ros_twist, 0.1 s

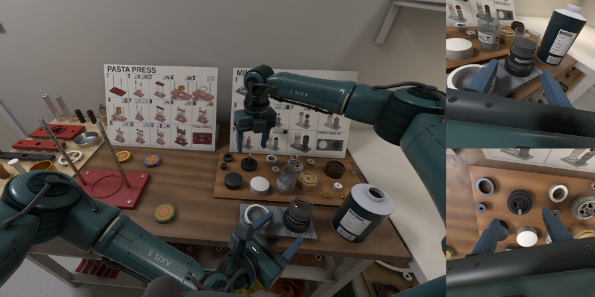R 556 -233 101, -1 0 -100, -1 -100 0, 69. L 302 -215 54, 42 -89 -18, -90 -43 1, 72. Base. Camera 112 -22 494, 74 -20 -64, -26 -97 0

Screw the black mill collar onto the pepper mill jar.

right_twist: {linear: {x: 0.000, y: 0.000, z: 0.000}, angular: {x: 0.00, y: 0.00, z: 0.00}}
right_gripper: {position: 0.069}
left_twist: {linear: {x: 0.000, y: 0.000, z: 0.000}, angular: {x: 0.00, y: 0.00, z: 0.00}}
left_gripper: {position: 0.072}
cmd_vel: {linear: {x: 0.000, y: 0.000}, angular: {z: 0.00}}
